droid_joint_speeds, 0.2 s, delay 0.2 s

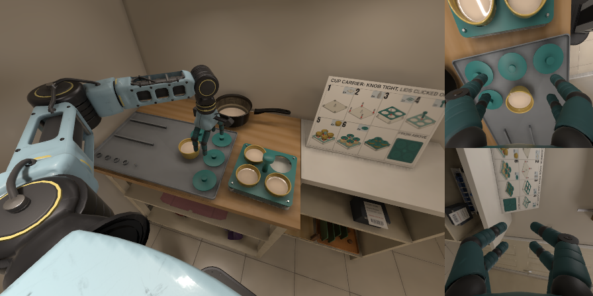R joints -34 29 32 135 49 -31 -7, 471 -375 630, 98 8 -20, 20 2 98, 36, tips 19 -26 131, 19 26 131, -19 26 131, -19 -26 131. L joints 86 67 -89 105 88 -88 40, 462 307 562, 0 -1 -100, -100 -3 0, 98, tips 19 57 131, 19 -57 131, -19 -57 131, -19 57 131. Torso joints 712. Base. Head 32 49. Camera 119 41 1010, 56 34 -75, 52 -85 0

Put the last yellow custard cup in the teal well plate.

[0.00, 0.00, 0.00, 0.00, 0.00, 0.00, 0.00, 0.68, 0.000, 0.000, 0.000, 0.000, 0.000, 0.000, 0.000, 0.000, 0.000, 0.000, 0.000, 0.000, -0.15, 0.20, -0.01, -0.17, -0.06, 0.17, -0.06, 0.12, 0.000, 0.000, 0.000, 0.000, 0.000, 0.000, 0.000, 0.000, 0.000, 0.000, 0.000, 0.000, 0.000, 0.000, 0.000, 0.00, 0.00, 0.00]
